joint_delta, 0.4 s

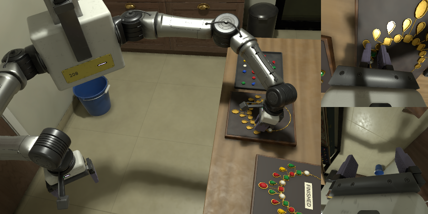R joints 96 28 -80 79 -88 104 -128, 603 -151 1054, 0 0 -100, 0 -100 0, 94. L joints 90 57 -109 60 112 -83 -128, 558 515 848, -16 -21 -97, -79 61 0, 20. Torso joints 253. Camera 1068 -1 1742, -65 18 -74, 40 91 -13

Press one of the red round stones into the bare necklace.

R499500500501500500501500 L540584484594489505569500
